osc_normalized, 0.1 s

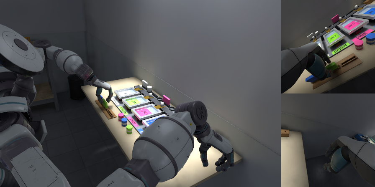R 725 -615 1035, 0 0 -100, 72 -70 0, 26, tips 21 35 153, 34 81 154, 9 81 154. L 602 202 931, 0 0 -100, -100 1 0, 27, tips 22 -34 153, 30 -82 155, 6 -82 155. Base. Camera 189 -933 1616, 47 75 -46, 86 -51 4

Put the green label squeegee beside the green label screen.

[0.000, 0.000, 0.000, 0.000, 0.000, 0.000, 0.56, 0.000, 0.000, 0.000, 0.000, 0.000, 0.000, 0.000, 0.000, 0.000, 0.003, -0.005, -0.010, 0.000, 0.000, 0.000, 0.54, 0.000, 0.000, 0.000, 0.000, 0.000, 0.000, 0.000, 0.000, 0.000, 0.000, 0.000, 0.000]
